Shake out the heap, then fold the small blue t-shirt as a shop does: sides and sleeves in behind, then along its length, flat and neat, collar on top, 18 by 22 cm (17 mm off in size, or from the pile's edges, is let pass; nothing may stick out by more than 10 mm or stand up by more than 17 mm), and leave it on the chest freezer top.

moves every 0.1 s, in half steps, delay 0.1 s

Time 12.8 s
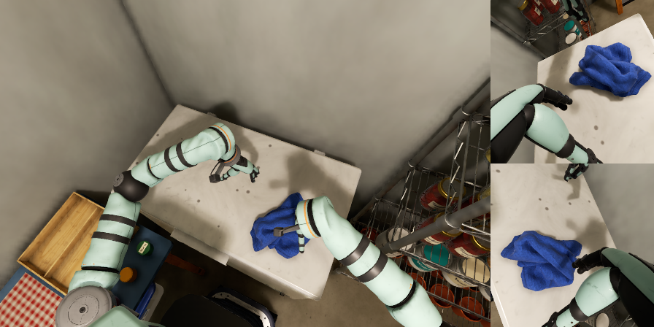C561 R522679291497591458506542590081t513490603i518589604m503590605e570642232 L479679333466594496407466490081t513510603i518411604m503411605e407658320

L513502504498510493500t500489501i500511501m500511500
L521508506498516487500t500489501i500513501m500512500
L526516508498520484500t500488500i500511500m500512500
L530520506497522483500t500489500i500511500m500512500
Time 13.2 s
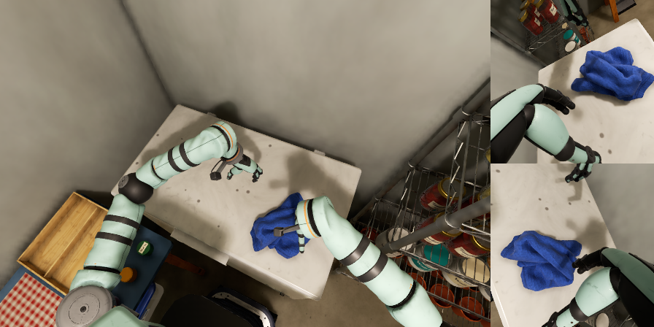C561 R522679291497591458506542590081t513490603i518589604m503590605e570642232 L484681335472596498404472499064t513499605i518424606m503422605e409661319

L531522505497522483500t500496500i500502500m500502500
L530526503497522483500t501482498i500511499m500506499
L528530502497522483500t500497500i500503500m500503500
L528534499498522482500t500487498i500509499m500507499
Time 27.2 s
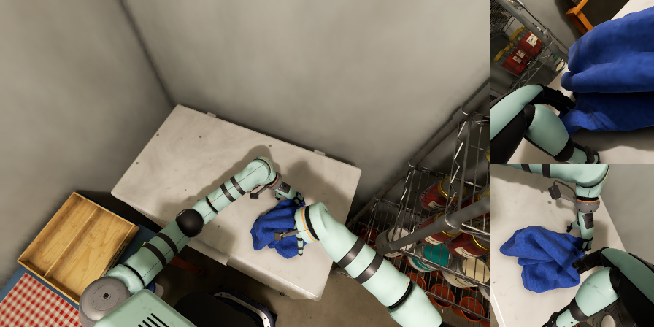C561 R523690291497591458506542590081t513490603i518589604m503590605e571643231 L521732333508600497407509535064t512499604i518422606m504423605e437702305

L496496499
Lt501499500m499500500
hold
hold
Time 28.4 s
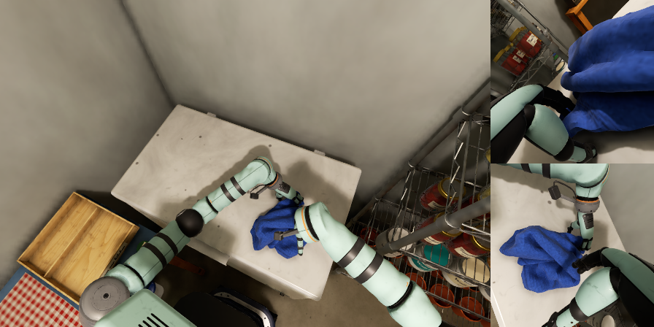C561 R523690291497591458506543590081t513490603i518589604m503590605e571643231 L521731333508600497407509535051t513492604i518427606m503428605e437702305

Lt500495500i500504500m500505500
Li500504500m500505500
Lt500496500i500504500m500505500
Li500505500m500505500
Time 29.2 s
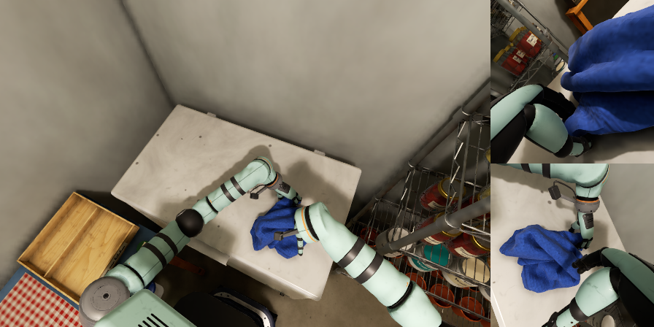C561 R523690291497591458506543590081t513490603i518589604m503590605e571643231 L521731333508600497407509535031t512483604i518438606m503440605e437702305

Lt500496500i500506500m500505500
Lt500496500i500507500m500505500
L496498499t500496500i500507500m500505500
L497500500t500496500i500507499m500505500
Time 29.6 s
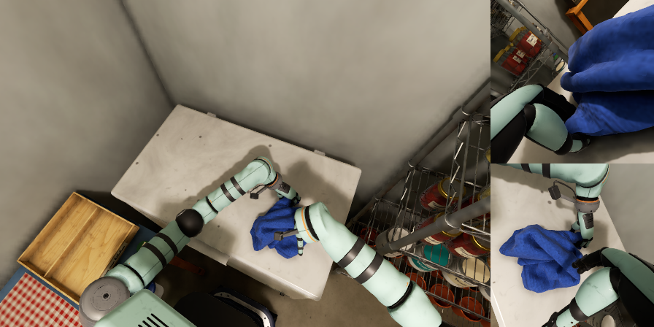C561 R523690291497591458506543590081t513490603i518589604m503590605e571643231 L521731333508600497407509535019t513478604i518446606m503446605e437702305

Lt500496500i500507499m500505500
L497498497t500496500i500506500m500505500
L497500497t500495500i500505500m500505500
Lt500495500i500506500m500505500
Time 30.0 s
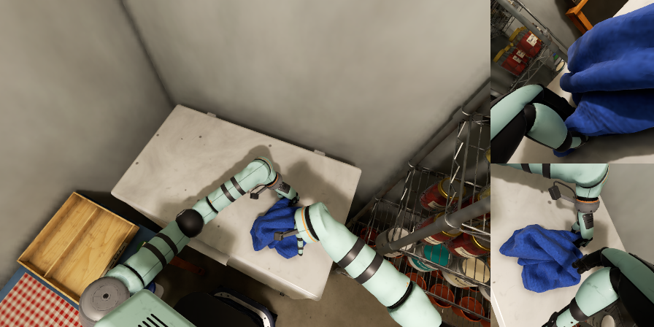C561 R523690291497591458506542590081t513490603i518589604m503590605e571643231 L521732333508600497407509535009t513474605i518453606m503453605e437702305

Lt500495500i500506499m500504500
Lt500494500i500507499m500504501
Lt500493499i500506498m500504500
L496502499t500495499i500504499m500501500
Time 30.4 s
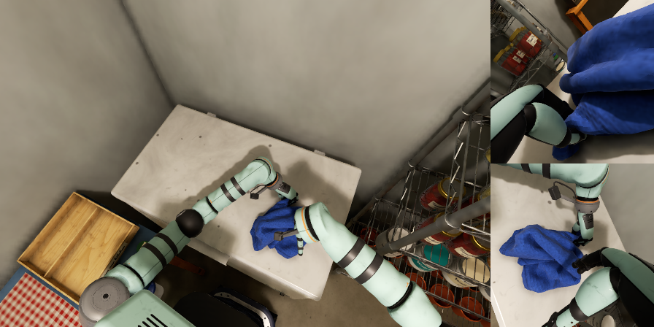C561 R523690291497591458506542590081t513490603i518589604m503590605e571643231 L521732333508600497407509535002t513472606i518457606m503457606e437702305

Lt502479492i498513494m501506496
Lt504464482i496522488m501511494
Lt507457473i496529482m501515492
L496500499
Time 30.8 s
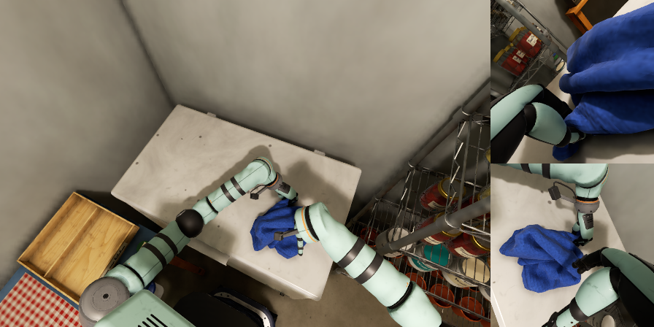C561 R523690291497591458506543590081t513490603i518589604m503590605e571643231 L521732333508600497407509535000t512470605i517458605m505458605e437702305

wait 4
L497500500
hold
hold
L496500499
hold
Lm501515491
hold
hold
hold
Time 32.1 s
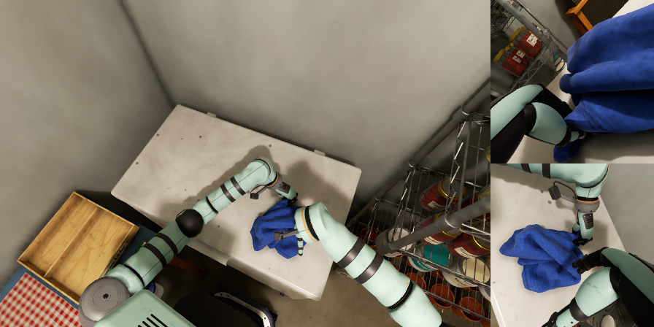C561 R523690291497591458506542590081t513490603i518589604m503590605e571643231 L521732333508600497407509535000t513470605i518458605m503459605e437702305

hold
hold
hold
hold
hold
hold
L497502500
hold
L496500499
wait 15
L492486500499498499500
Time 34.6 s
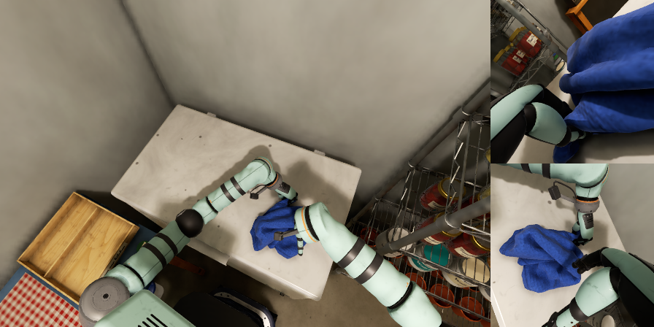C561 R523690291497591458506542590081t513490603i518589604m503590605e571643231 L521732333508600497407509535000t513470605i518458605m503459605e437702305

L486474503499496499500t505462478i496525485m502512493
L479458505500496497500t504466482i497523487m501511494
L473444505498494496500t504468485i497521489m502510495e474490522
L471440508498490496500t503471487i497519490m501509495e465486525
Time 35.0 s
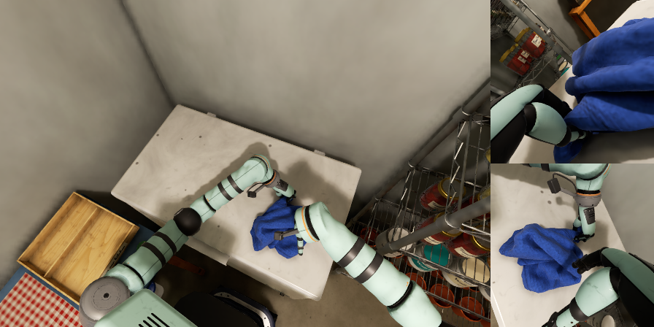C561 R523690291497590458506543590081t513490603i518589604m503590605e571643231 L519727334509600497406510533000t513470605i518458605m503459605e434702307

L468442508500486494500t503472488i497518491e461490524
L466444510498484493500t503473489m503508496
L466444510497484494500t503474489i497517492
L465444508497484494500m501508496
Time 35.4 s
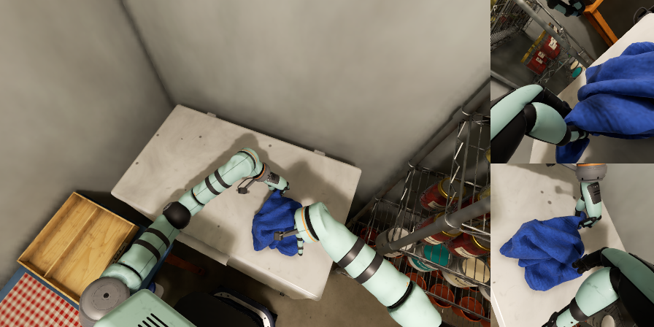C561 R523689291497591458506542590081t513490603i518589604m503590605e571643231 L512714336514599498404514523000t513470605i519458606m503459606e425700312

L465446508498484493500t502475489
L464446510498486493500i497516492
L462446508498486493500t502475490
L462446508500484494500
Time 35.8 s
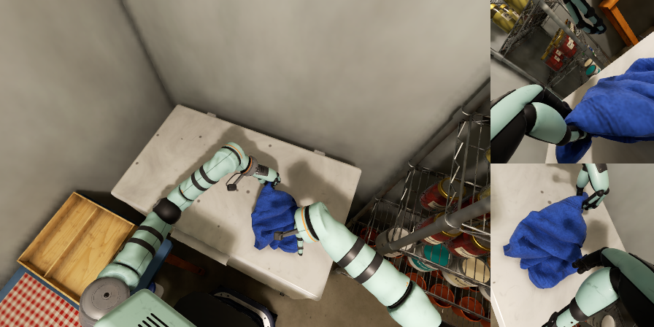C561 R523690291497591458506543590081t513490603i518589604m503590605e571643231 L505703338519598498402519511000t513470605i518458605m504459606e417699315

L461448510500484494500t502476490
L458448510498484493500
L458450510497484494500
L465460508498488496500
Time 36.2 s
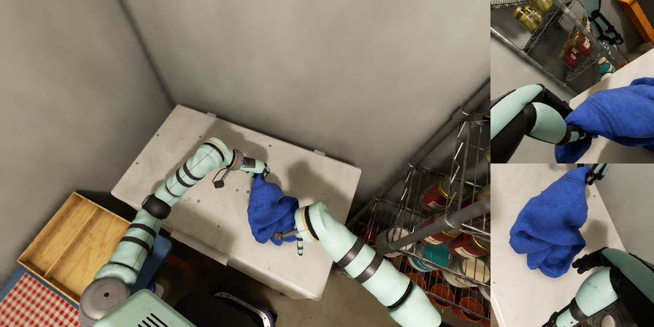C561 R523690291497591458506543590081t513490603i518589604m503590605e571643231 L496691340524597501403524499000t513470605i518458605m504459606e409696318

L475470504500492497500
L486484500
hold
hold
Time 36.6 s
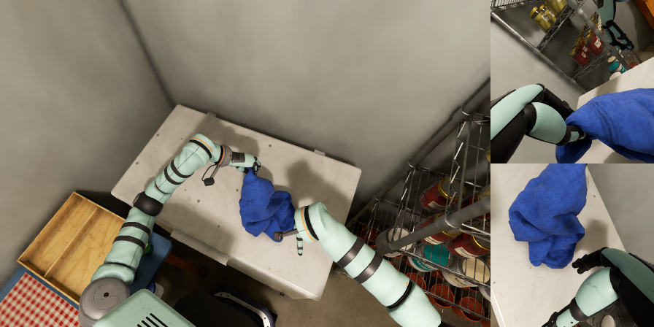C561 R522689291497591458506543590081t513490603i518589604m503590605e571643231 L491685342526597502404526492000t512470605i518458605m504459606e404693319

hold
hold
hold
L500498497i498516493
L501498499
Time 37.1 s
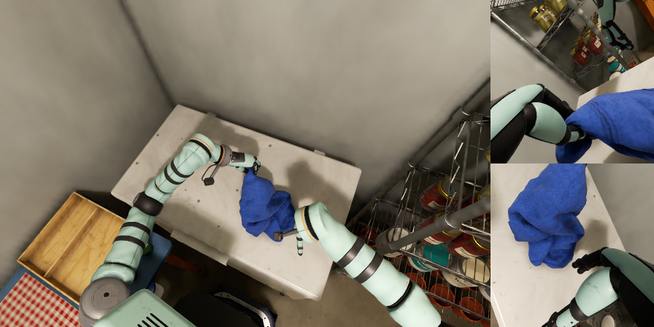C561 R523690291497591458506543590081t513490603i518589604m503590605e571643231 L491685342526597502404526493000t512470605i518458605m504459606e404693319

hold
Lm500508496
hold
hold
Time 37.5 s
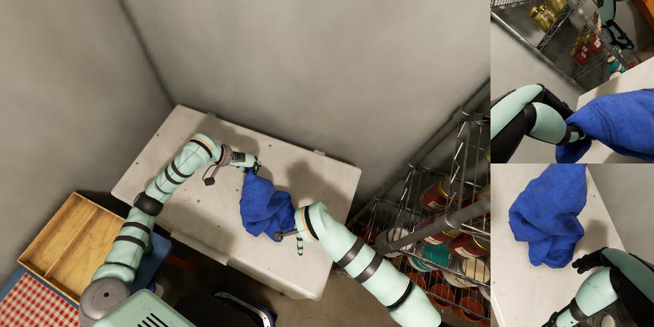C561 R523690291497591458506543590081t513490603i518589604m503590605e571643231 L491686342526597502404526493000t512470605i517458605m503459606e404693319

hold
Lm502507496
hold
R500496497503500500500 L496488499500498497500e506504500
R501492496508498500500 L489468500500496494500e501494501
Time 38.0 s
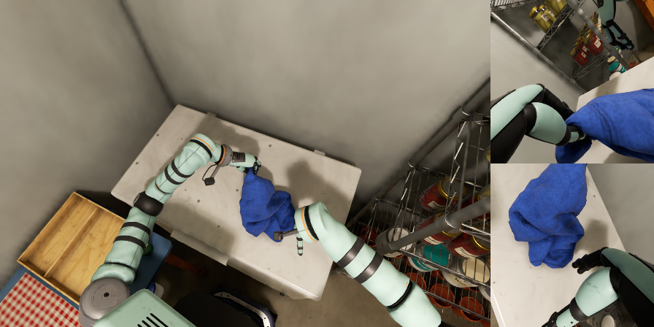C561 R523689291497591458506542590081t513490603i518589604m503590605e571643231 L491685342526597502404526492000t512470605i517458605m504459606e404693319

R503486494514494500500 L479444502501496493500e493478507
R504482493523492499500 L470420505501494490500e486466512
R507480493527492501500 L466408507501492487500e485460513
R505478494527492501500 L466404507502490486500e485456510
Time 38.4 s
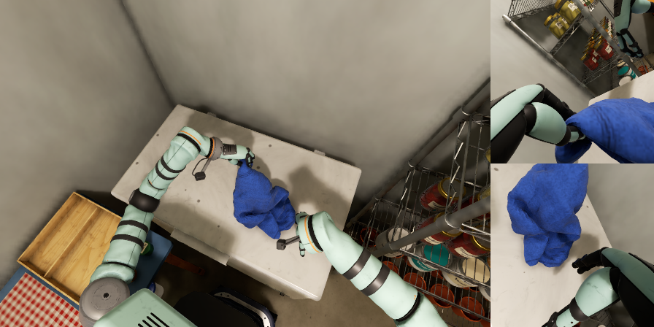C561 R524687290499596470502530595081t513490603i518589604m503590605e573643226 L486672343532595504406532488000t512470605i517458605m504459606e402689321

R504480496527492501500 L468406508502490486500e486456509
R504480498527492501500 L466408510502492486500e490458507
R504480498527490501500 L466410510502492486500e492460506
R504480498527490501500 L468412508501490487500e492458506
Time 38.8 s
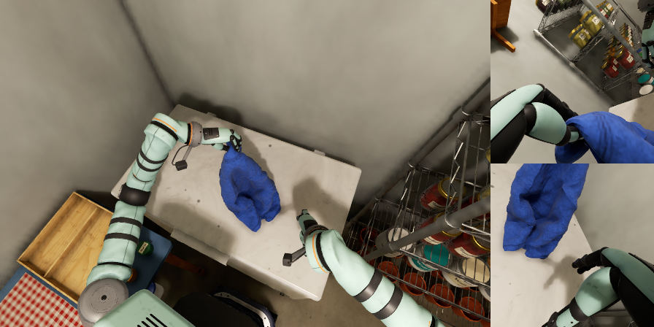C561 R525683291499600491495509599081t513490603i518589604m503590605e577644218 L480652345542591508411542483000t512470605i517458605m504459606e398679323

R503480500527490501500 L469414507502490489500e493458504
R501480501526490502500 L470416505504490487500
R503478503524488504500 L470418505502490489500
R502480504524484506500 L470420505504490490500
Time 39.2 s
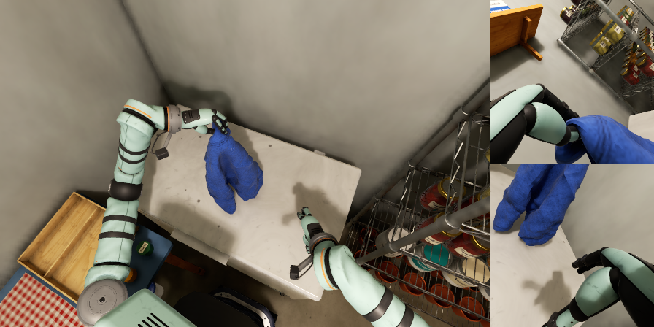C561 R526679292498599511487489599081t513490603i518589604m503590605e579646210 L473633347549586513417551477000t512470605i517458605m504458606e396670323

R500480506523482508500 L472420507504490490500
R500480508523482508500 L472422507504490490500
R500480511524484509500 L472424507504490490500e504460496
R499480513524484509500 L472426507504490490500e510460495
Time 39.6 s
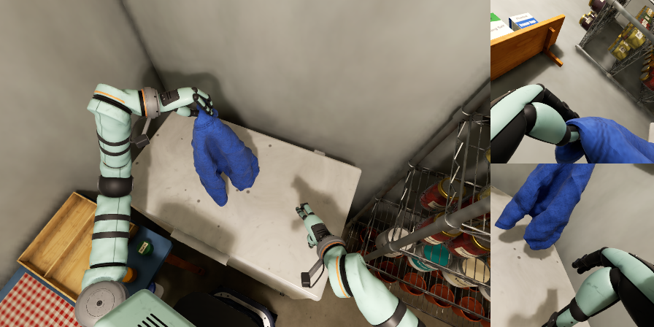C561 R526675295489596527475471592081t513490603i518589604m503590605e580649203 L467616349554582519423557473000t512470605i517458605m504458606e394659323

R496478516523482508500 L473426505504490490500
R495480517523482508500 L473428505504490490500
R493480519523482508500 L473430505504490490500
R492480520523482508500e499500504 L473430505505490491500
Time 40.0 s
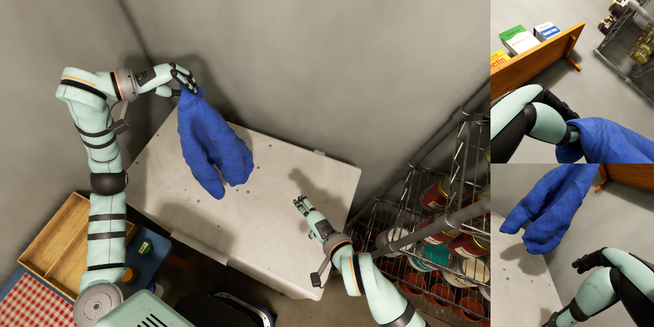C561 R525671299479589541466454582081t513490603i518589604m503590605e581652200 L462600351558577525429563469000t512470605i517458605m504458606e395649321

R496482516520488508500e494478500 L475432504505490491500
R499490507 L475434504504490490500
L479448502503492491500
L489472500
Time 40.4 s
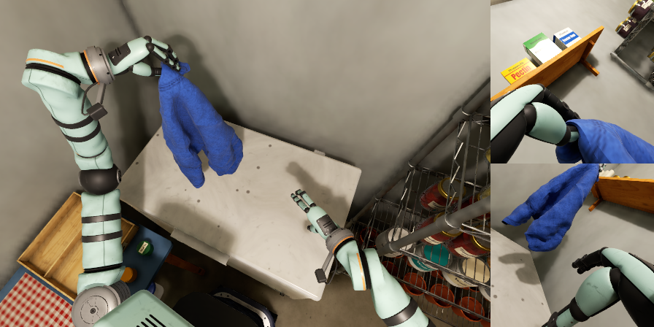C561 R524668302472583549463444574081t513490603i518589604m503590605e581650200 L456586353561573531436569466000t512470605i517458605m504458606e396640319

L499492499501498499500
hold
hold
L497496497
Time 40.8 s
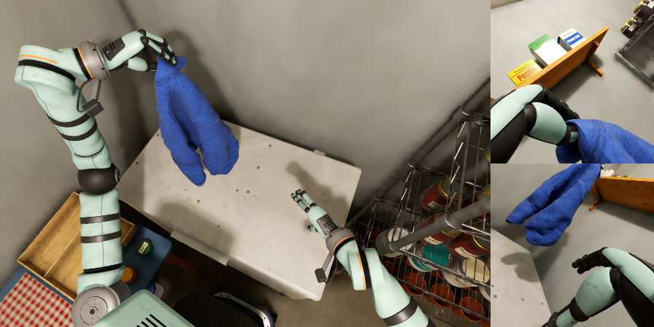C561 R524668302472583549463444574081t513490603i518589604m503590605e581650200 L456584353561572533437569466000t512470605i517458605m504458606e396637318

hold
hold
hold
hold
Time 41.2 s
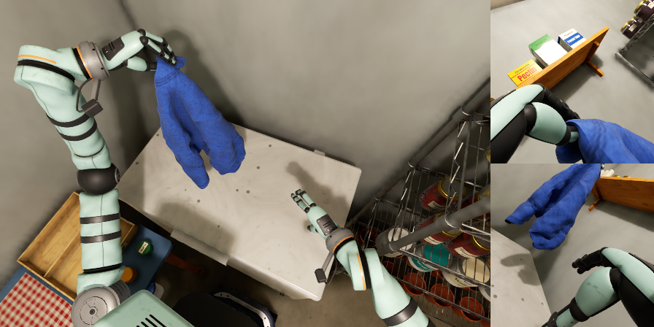C561 R524668302472583549463444574081t513490603i518589604m503590605e581650200 L456584353561572533437570466000t512470605i517458605m504458606e396637318

hold
hold
hold
hold
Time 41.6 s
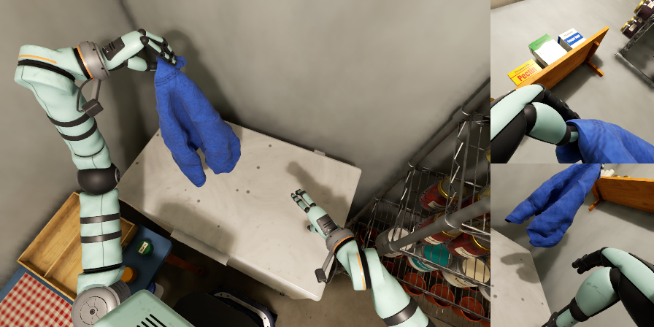C561 R524668302472583549463444574081t513490603i518589604m503590605e581650200 L456584353561572533437570466000t512470605i517458605m504458606e396637318

hold
hold
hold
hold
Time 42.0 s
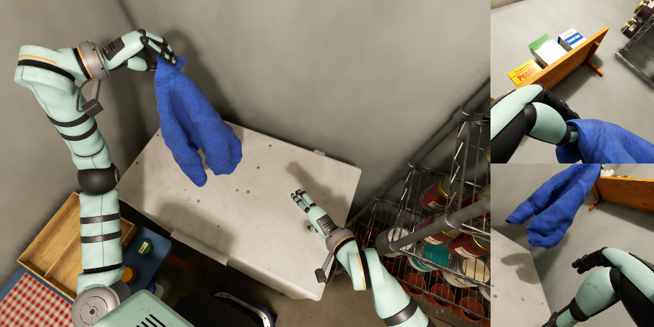C561 R524668302472583549463444574081t513490603i518589604m503590605e581650200 L456584353561572533437570466000t512470605i517458605m504458606e396637318

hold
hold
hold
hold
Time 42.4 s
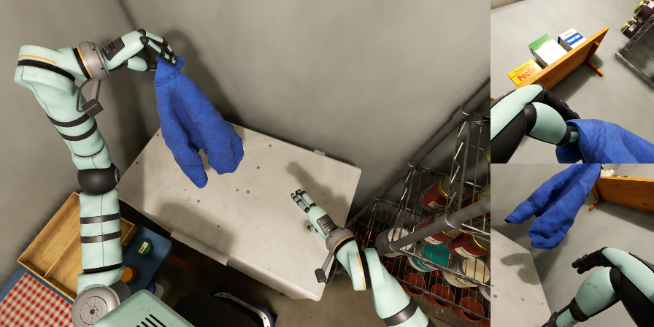C561 R524668302472583549463444574081t513490603i518589604m503590605e581650200 L456584353561572533437570466000t512470605i517458605m504458606e396637318

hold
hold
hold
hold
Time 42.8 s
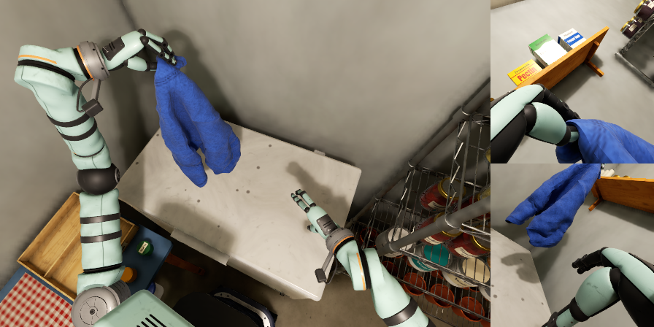C561 R524668302472583549463444574081t513490603i518589604m503590605e581650200 L456584353561572533437570466000t512470605i517458605m504458606e396637318

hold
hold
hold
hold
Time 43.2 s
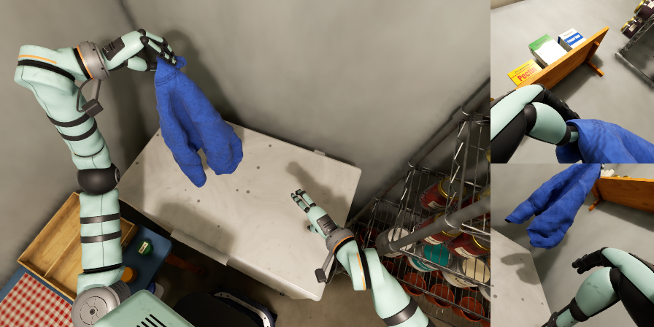C561 R524668302472583549463444574081t513490603i518589604m503590605e581650200 L456584353561572533437570466000t512470605i517458605m504458606e396637318

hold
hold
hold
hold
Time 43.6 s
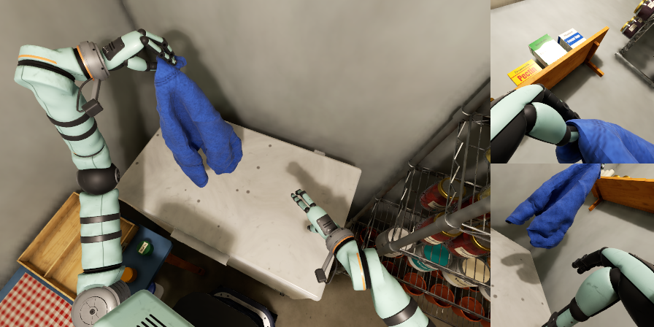C561 R524668302472583549463444574081t513490603i518589604m503590605e581650200 L456584353561572533437570466000t512470605i517458605m504458606e396637318

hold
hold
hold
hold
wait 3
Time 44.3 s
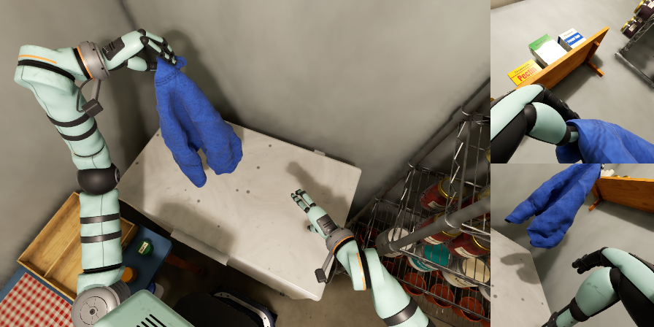C561 R524668302472583549463444574081t513490603i518589604m503590605e581650200 L456584353561572533437570466000t512470605i517458605m504458606e396637318

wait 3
L497498497500494500500
L499498499500488500500
L499498499500484500500
L499498499500478500500
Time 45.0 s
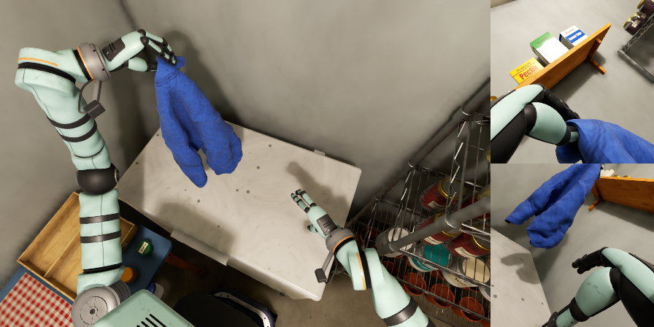C561 R524668302472583549463444574081t513490603i518589604m503590605e581650200 L456584353560572536438569463000t512470605i517458605m504458606e396638318

L499498499500476500500
L499500499499476501500
L500500500499476501500
L500498500500476500500
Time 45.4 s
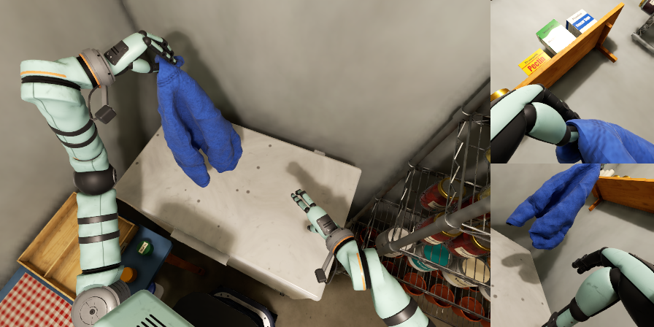C561 R524668302472583549463444574081t513490603i518589604m503590605e581650200 L456585354552572545445569452000t512470605i517458605m504458606e394637317

L499498499500476500500
L497500500500476500500
L499500501500476500500
L499498501500476500500
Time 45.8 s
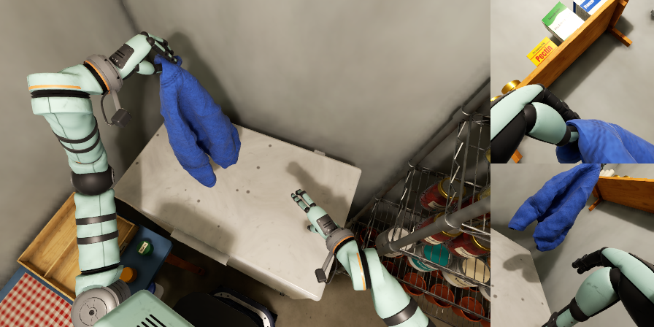C561 R524668302472583549463444574081t513490603i518589604m503590605e581650200 L456585355543573554455569443000t512470605i517458605m504458606e394635317

L500498500500476500500
L500500500499476501500
L500500500499476501500
L500500500500474500500
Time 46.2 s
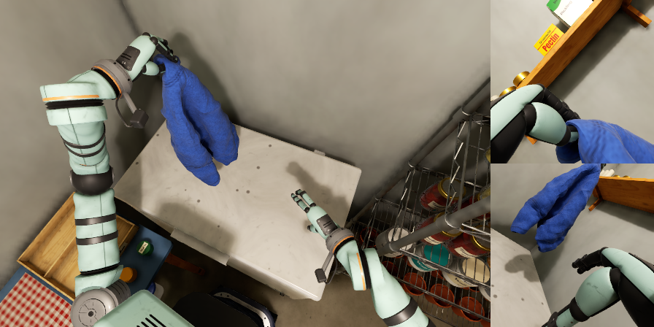C561 R524668302472583549463444574081t513490603i518589604m503590605e581650200 L456586356532573560466568435000t512470605i517458605m504458606e396633316

L499498499500476500500
L499498501500476500500
L499500501500476500500
L500500500499476501500
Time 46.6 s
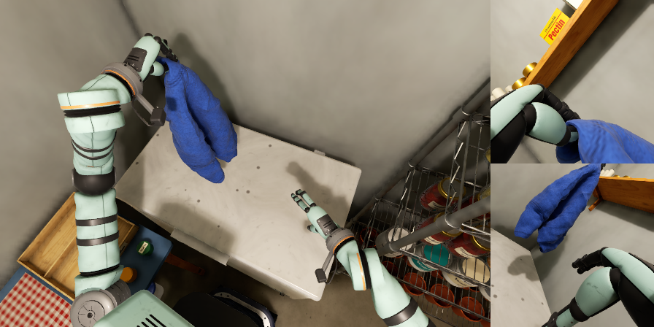C561 R524668302472583549463444574081t513490603i518589604m503590605e581650200 L456586357520573565479568430000t511470605i517458605m504458606e399630315

L499500501499476501500
L499498501500476500500
R497496497 L500500500500476500500
L499500501500476500500
